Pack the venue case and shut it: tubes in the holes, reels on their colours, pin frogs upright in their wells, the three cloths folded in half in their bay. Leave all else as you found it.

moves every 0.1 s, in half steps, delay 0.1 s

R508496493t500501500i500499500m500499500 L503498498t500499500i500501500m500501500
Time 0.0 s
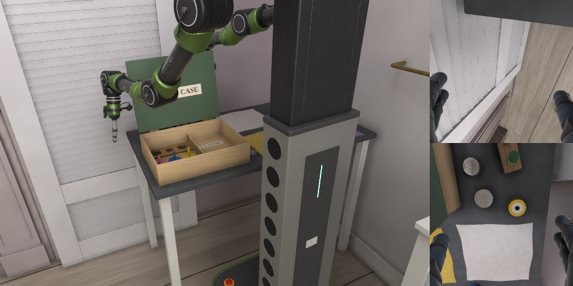C528 R487629643500600500454500589126t500425646i512574647m488574647e533543597 L375650588465588533537545419126t500575645i512426647m488426647e449588522

R513496499t500509500i500491500m500491500 L497496495500498500500t500491500i500509500m500509500
R520496506500504500500t500512500i500488500m500488500 L489494490501496502500t500488500i500512500m500512500
R535496519500506500500t500511500i500489500m500489500 L470488478504488502500t500489500i500511500m500511500
R548498529501510502500t500510499i500490499m500490499 L451486464507482503500t500489500i500511500m500511500
R564498541500514500500t500511500i500489500m500489500 L436482452509472504500t500489500i500511500m500511500
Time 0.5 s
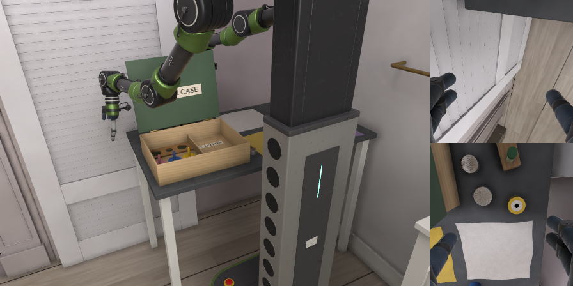C528 R489629645500600500456500590108t500436646i512562647m488562647e534544598 L373650586464587532539546420109t500564646i512438647m488438647e449588522

R577496550500518500500t500511500i500489500m500489500 L429482445511466503500t500489500i500511500m500511500
R587496555500520500500t500512500i500488500m500488500 L437482447511462503500t500489500i500511500m500511500
R593496558501520502500t500501500i500499500m500499500 L451484453513460502500t500489500i500511500m500511500
R596496554501520502500t500510500i500493500m500493500 L466486460513460502500t500489500i500511500m500511500
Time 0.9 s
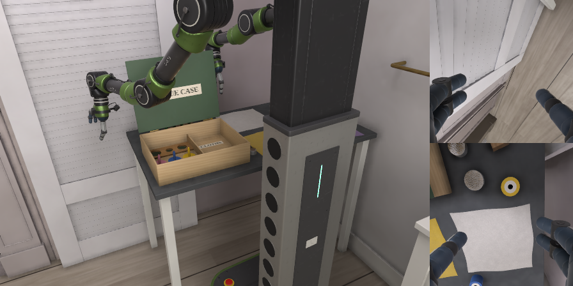C528 R500629654500600500464500593082t500450646i512549647m488549647e541544603 L361647578457585530552551431083t500551646i512450647m488450647e443586519

R596496552500520500500t500504500i500496500m500496500 L479486466514460501500t500489500i500511500m500511500
R592496545500518500500e552514525 L489484469517460501500t500489500i500512500m500512500
R585498537500516500500t500508499i500494499m500494499e549518519 L494480471519460500500t500496499i500503499m500503499
R569496529502512499500t500518497i500486498m500486498 L500476472519462500500t500485497i500511498m500511498
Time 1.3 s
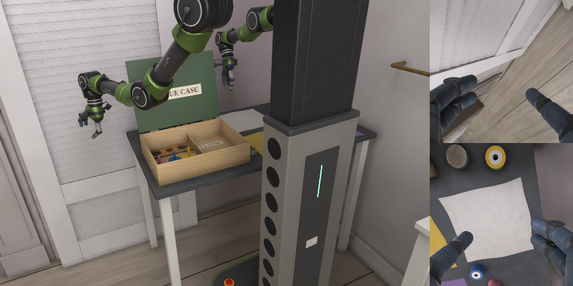C528 R516629664500600499476500597071t500456646i512544647m488544647e550543609 L355645572450583526566556450056t500537646i512464647m488464647e442588515

R553496517502510499500t500499500i500501500m500501500 L505474474520462502500t500497500i500502500m500502500
R534496505i500504501m500504501 L511472472522464501500t500487497i500511498m500511498
R519496500i500507501m500507501 L518470473522464501500t500502501i500499501m500499501
R509496495 L525466471523464500500t500503501i500499501m500499501
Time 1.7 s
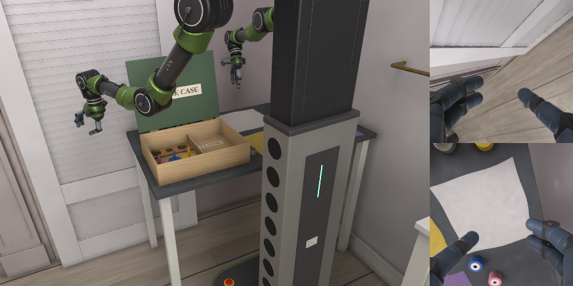C528 R525629669500600500482500598063t500460645i512540647m488540647e555543611 L355641567444579523575561473040t500528645i512471646m488471646e445592510

L532466471523464500500i500497501m500497501
L541466471525464499500
R505496492 L550466470524466497500
L559466467525466494500
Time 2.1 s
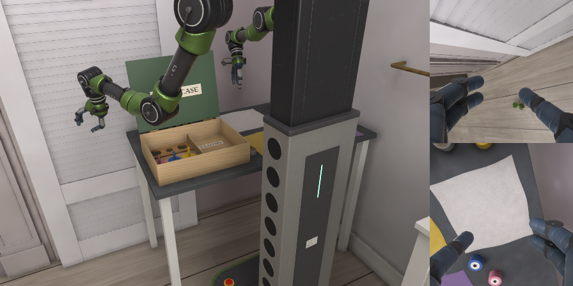C528 R526629669500600500482500598069t500456646i512542647m488542647e556543611 L360636563439577521578562499043t500531645i512470647m488470647e452598505

L565468465524466493500
L574476465523464491500
L579482464521466488500
L587490466518466484500
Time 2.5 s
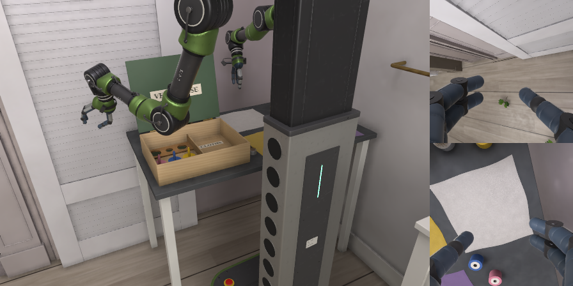C528 R526629669500600500482500598069t500456646i512543647m488543647e555542612 L370630557438576519578558524043t500531646i512470647m488470647e461604498

L593496468518468480500
L602504471516468476500
L610506473515470475500
L618508475512472474500
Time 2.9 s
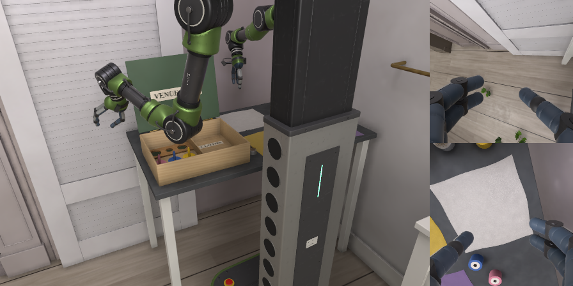C528 R526629669500600500482500598069t500456646i512543647m488543647e555542612 L386630551443581516577546545043t500531646i512470647m488470647e472609491

L622508478510474473500
L625510478507478473500
L625510478506480471500
L624510477503482470500
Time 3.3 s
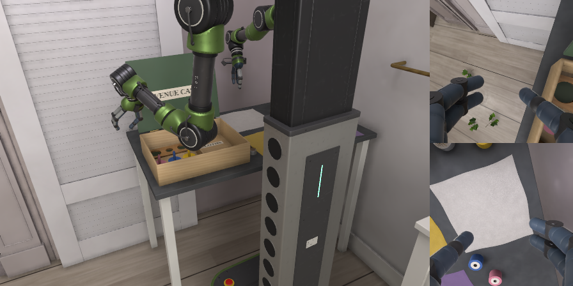C528 R526629669500600500482500598069t500456646i512543647m488543647e555542612 L407631547454588513574530559043t500531646i512470647m488470647e484612484

L624508477502484468500
L623506475500486469500
L623504472499486471500
L622502471497486472500
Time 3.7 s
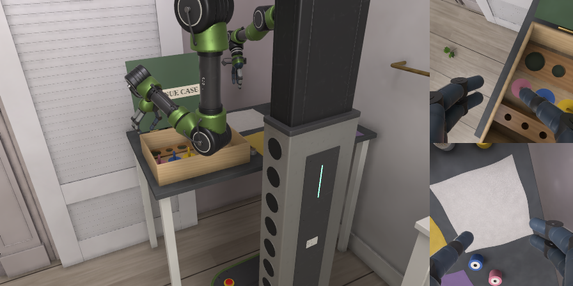C528 R526629669500600500482500598069t500456646i512543647m488543647e555542612 L428633543469595510572517567043t500531646i512470647m488470647e495612477

L620500467496488470500
L617500465494490471500
L608498463492492472500
L594498467493492476500
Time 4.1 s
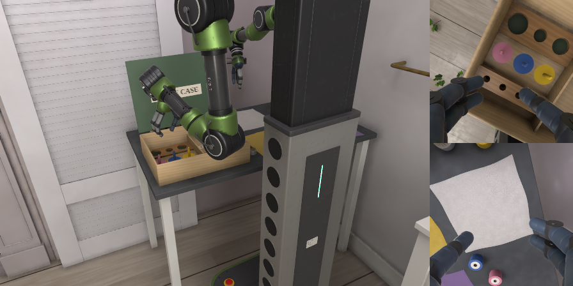C528 R526629669500600500482500598069t500456646i512543647m488543647e555542612 L449633538485599506569506572043t500531646i512470647m488470647e505611468

L577496470495494480500
L557496478495494484500
L539496483496496489500
L522498489
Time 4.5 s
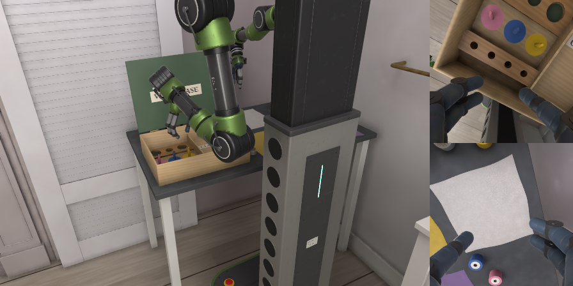C528 R526629669500600500482500598069t500456646i512543647m488543647e555542612 L464633532497600501566501575043t500531646i512470647m488470647e511609461

hold
hold
hold
hold
hold
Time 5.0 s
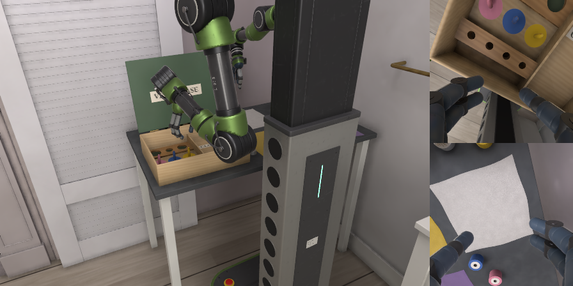C528 R526629669500600500482500598069t500456646i512543647m488543647e555542612 L467633531500600500565500576043t500531646i512470647m488470647e511609460

hold
L502498496
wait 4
R502498496
R503502501502502503500
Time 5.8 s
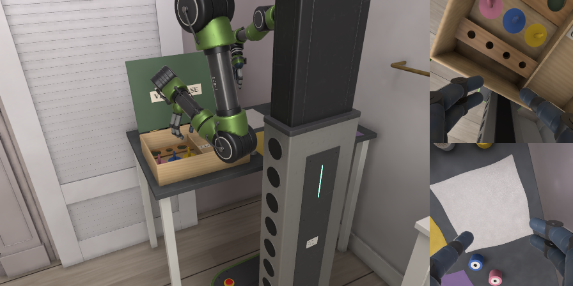C528 R526629669500600500482500598069t500456646i512543647m488543647e555542612 L467633531500600500565500576043t500531646i512470647m488470647e511609460

R504510507504504507500e511532496
R504518514508508509500e517544494
R506526522511510514500e523562488
R508530528515512517500
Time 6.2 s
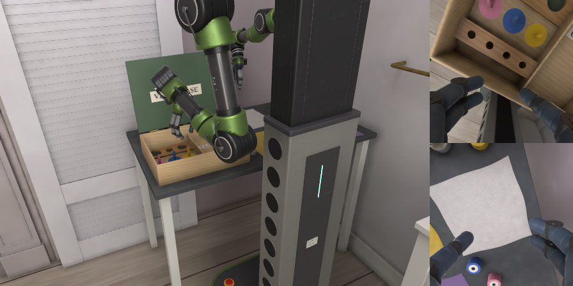C528 R526631670497600502484497599069t500456646i512543647m488543647e557546611 L467633531500600500565500576043t500531646i512470647m488470647e511609460

R511532533518514522500
R513532534522516524500
R519530531523518526500
R524526528524520528500
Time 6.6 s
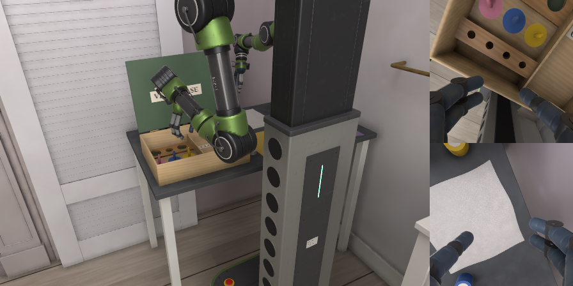C528 R527636676486598512493487599069t500456646i512543647m488543647e563559608 L467633531500600500565500576043t500531646i512470647m488470647e511609460

R526520524525520529500
R532514518527520530500
R534504510527518530500
R535496500526518528500
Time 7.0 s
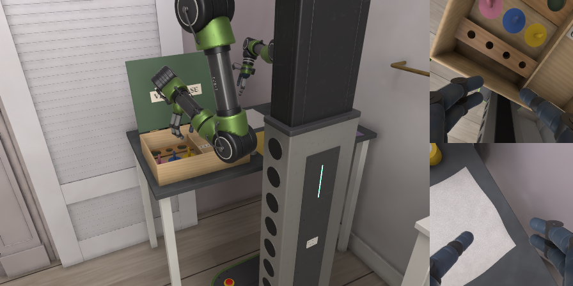C528 R531640682473592528508473596069t500456646i512543647m488543647e571576600 L467633531500600500565500576043t500531646i512470647m488470647e511609460

R534486494525516527500
R532482488524516525500
R530478484522514522500
R528478481519512519500
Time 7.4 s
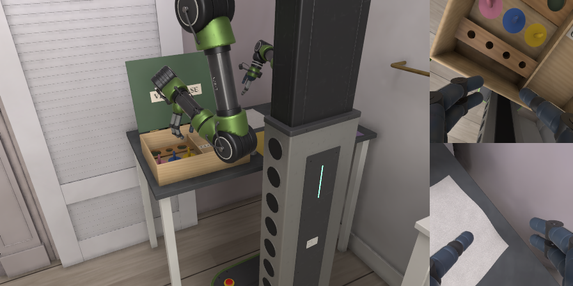C528 R537639682463581545523461589069t500456646i512543647m488543647e579590588 L467633531500600500565500576043t500531646i512470647m488470647e511609460

R524478481515508514500
R518482484512506512500
R512486488508504509500
hold
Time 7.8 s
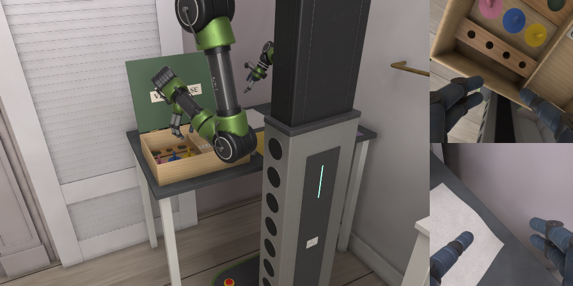C528 R541635679459573555532455583069t500456646i512543647m488543647e584597579 L467633531500600500565500576043t500531646i512470647m488470647e511609460

hold
hold
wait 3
R500496496
hold
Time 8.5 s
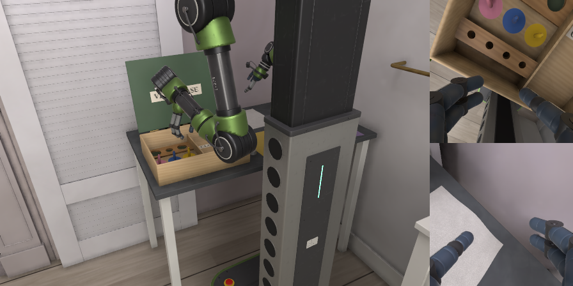C528 R542634679457571557534454582069t500456646i512543647m488543647e585598577 L467633531500600500565500576043t500531646i512470647m488470647e511609460

hold
hold
R504498488501502502500
R510496473502504503500
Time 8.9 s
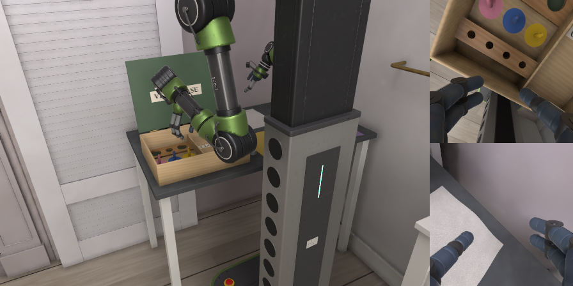C528 R541634678457571557534454582069t500456646i512543647m488543647e585598577 L467633531500600500565500576043t500531646i512470647m488470647e511609460

R518496449502510508500
R527494428501514513500
R537494406501518518500
R543492393503520521500
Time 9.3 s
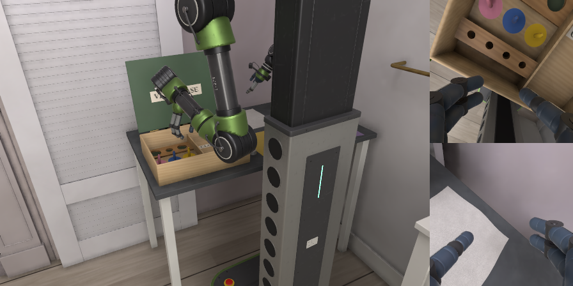C528 R545634670457568560541456580069t500456646i512543647m488543647e586603568 L467633531500600500565500576043t500531646i512470647m488470647e511609460

R545494384503522521500
R545494382503524524500
R544494380503524524500
R544492380503522524500
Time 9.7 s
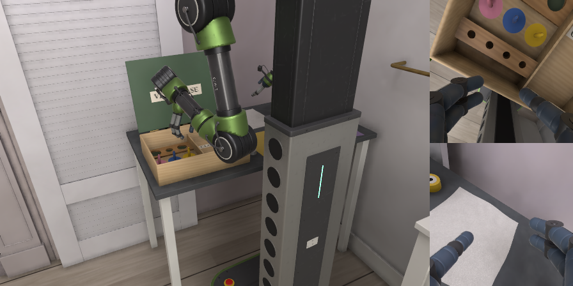C528 R552632651458561567557461572069t500456646i512543647m488543647e591611546 L467633531500600500565500576043t500531646i512470647m488470647e511609460

R544492383503522524500
R545492384502522522500
R542494388503522521500
R539494397502520520500
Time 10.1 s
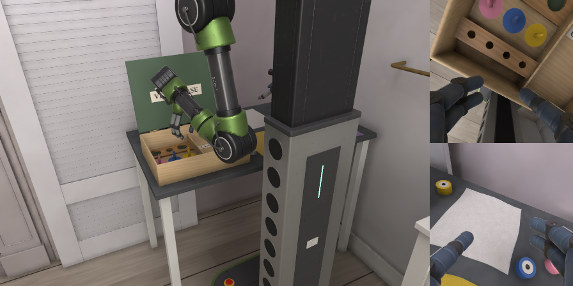C528 R560631631459555573571469563069t500456646i512543647m488543647e592612520 L467633531500600500565500576043t500531646i512470647m488470647e511609460

R530496419503516517500
R518496449
L500500500
hold
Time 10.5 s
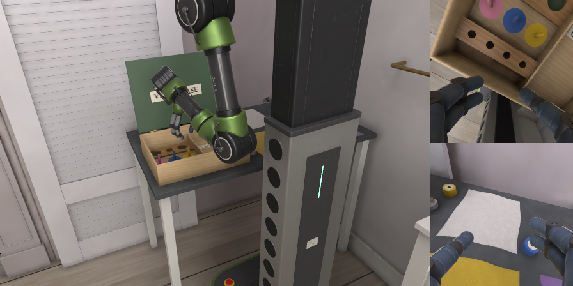C528 R564630618461550577578474556069t500456646i512543647m488543647e588608500 L467633531500600500565500576043t500531646i512470647m488470647e511609460

R500502500500502500500
hold
hold
R502498499
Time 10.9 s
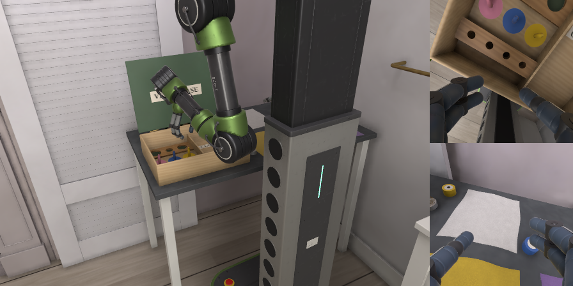C528 R564630618462550578579474556069t500456646i512543647m488543647e588608499 L467633531500600500565500576043t500531646i512470647m488470647e511609460

hold
R500488500e499490503 L500490500e500490500
R500474500e501476502 L500474500e500474500
R500458500e501460502 L502458499e500460500
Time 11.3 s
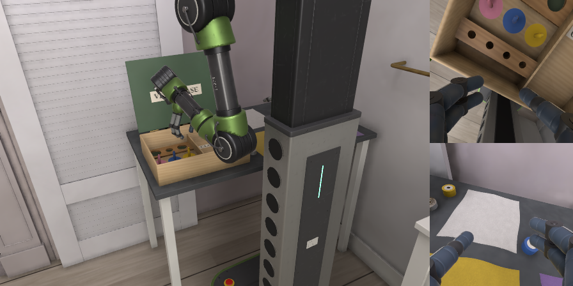C528 R564629618462550578579474556069t500456646i512543647m488543647e588607499 L467632531500600500565500576043t500531646i512470647m488470647e511609460

R502458499e500456500 L502456499e500456500
R501468497e500466500 L501468497e500466500
hold
hold
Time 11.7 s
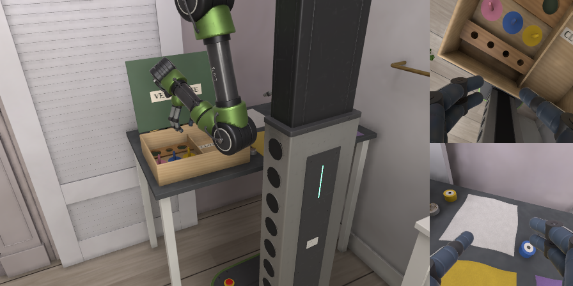C528 R564623618462550578579474556069t500456646i512543647m488543647e588601499 L467625531500600500565500576043t500531646i512470647m488470647e511602460

hold
hold
B498506500
B494516500
B489529500
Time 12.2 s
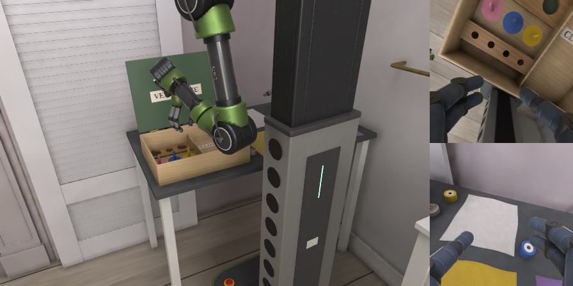C528 R564623617461550578579474556069t500456646i512543647m488543647e588600499 L467625531500600500565500576043t500531646i512470647m488470647e511601460

B485540500
B481549500
B478556500
B476561500
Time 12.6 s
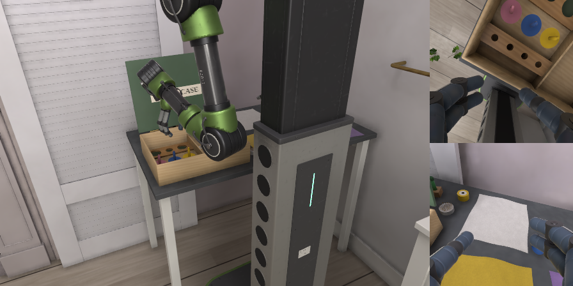C528 R553623606461550578579474556069t500456646i512543647m488543647e577600486 L456625519499600500565500576043t500531646i512470647m488470647e500601448

B476564500
B476563500
B477560500
B479555500
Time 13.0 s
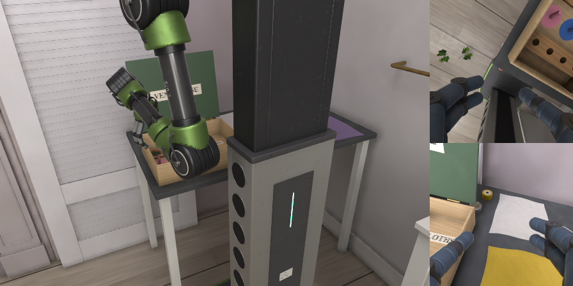C528 R535623585461550578579474556069t500456646i512543647m488543647e559600467 L437625498500600500565500576043t500531646i512470647m488470647e482601427

B482548501
B485539501
B489528500
B494516500
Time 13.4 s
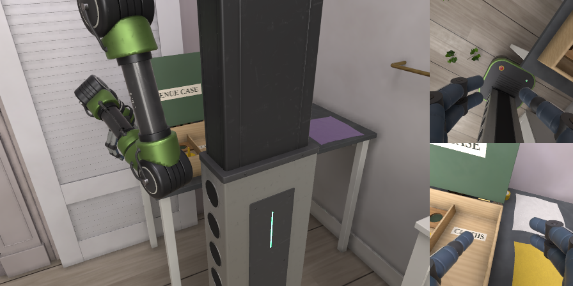C528 R520622568462550578579474556069t500456646i512543647m488543647e544600450 L422625481500600500565500576043t500531646i512470647m488470647e467601411

hold
B500501500
B500501499
B499503500
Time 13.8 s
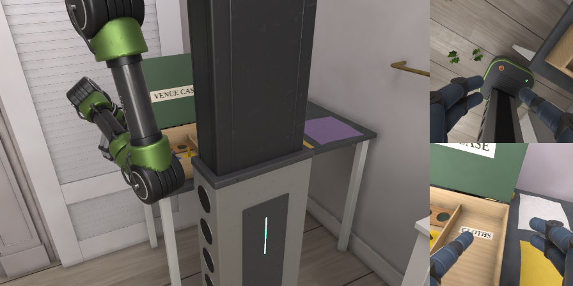C528 R517623565461550578579474556069t500456646i512543647m488543647e541600447 L420625479500600500565500576043t500531646i512470647m488470647e464601408

B498504500
B498506500
B498506500
B497507500
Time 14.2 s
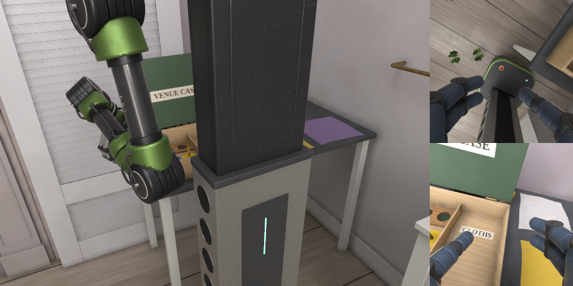C528 R516623564461550578579474556069t500456646i512543647m488543647e540600446 L419625478500600500565500576043t500531646i512470647m488470647e463601407

B497507500
R503500501 B497508500
B497508500
B496509500
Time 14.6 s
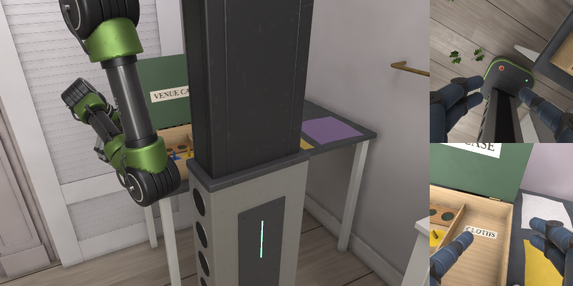C528 R514623562461550578579474556069t500456646i512543647m488543647e538600444 L417625475500600500565500576043t500531646i512470647m488470647e461601404

B496510500
B496511500
B496511500
B496510500
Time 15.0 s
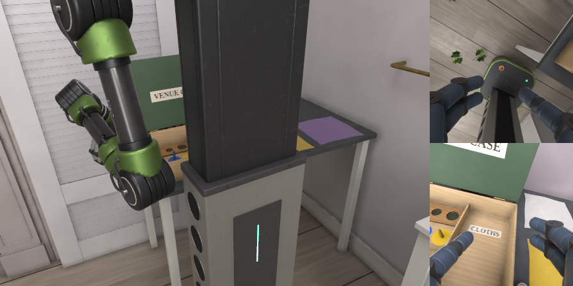C528 R511623559461550578579474556069t500456646i512543647m488543647e535600440 L414625472500600500565500576043t500531646i512470647m488470647e458601401

B496510500
B496510500
B496511500
B496510500
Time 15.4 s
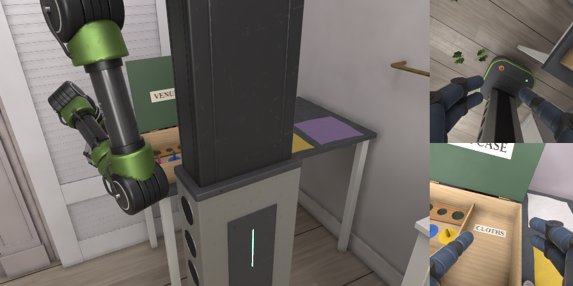C528 R508623555461550578579474556069t500456646i512543647m488543647e532600437 L411625469500600500565500576043t500531646i512470647m488470647e455601398

B496510500
B497509500
B497509500
B497509500
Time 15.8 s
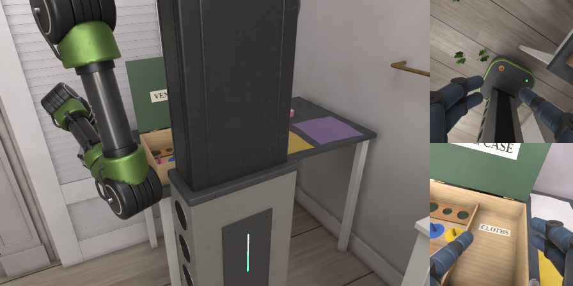C528 R505623552461550578579474556069t500456646i512543647m488543647e529600434 L408625465500600500565500576043t500531646i512470647m488470647e452601394

B497508500
B497507500
B498506500
B498505500
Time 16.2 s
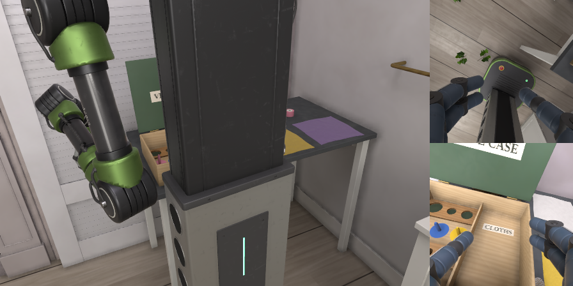C528 R503623549462550578579474556069t500456646i512543647m488543647e527600431 L406625463500600500565500576043t500531646i512470647m488470647e450601392

B499504500
B499503500
B499502500
hold
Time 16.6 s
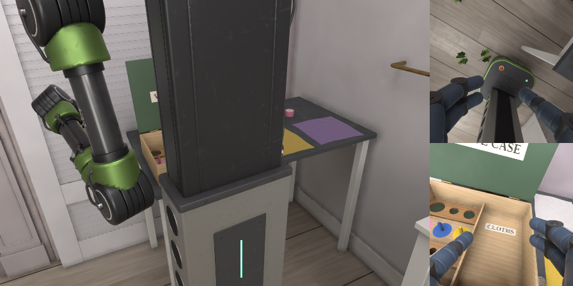C528 R502623548462550578579474556069t500456646i512543647m488543647e525600430 L404625461500600500565500576043t500531646i512470647m488470647e449601390

hold
B500501500
hold
B499501500
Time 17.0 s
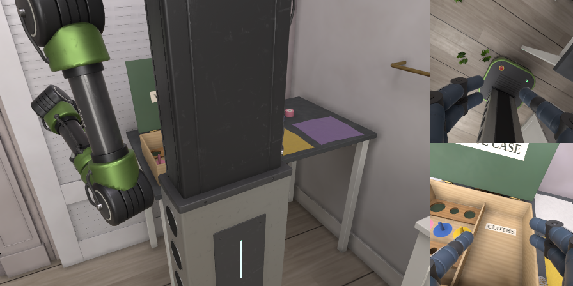C528 R502623548461550578579474556069t500456646i512543647m488543647e525600429 L404625461500600500565500576043t500531646i512470647m488470647e448601390

B499502500
hold
B499503500
B499503500
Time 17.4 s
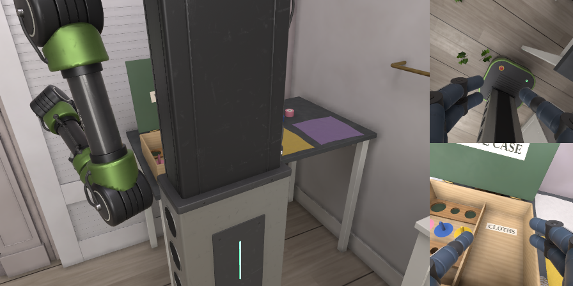C528 R501623547461550578579474556069t500456646i512543647m488543647e525600429 L404625461500600500565500576043t500531646i512470647m488470647e448601390

B499504500
B499504500
B498504500
B498504500
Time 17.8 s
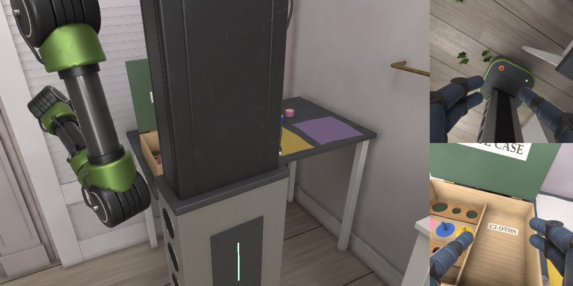C528 R500623546461550578579474556069t500456646i512543647m488543647e524600428 L403625459500600500565500576043t500531646i512470647m488470647e447601389

B498505500
B498505500
B498505500
B498505500
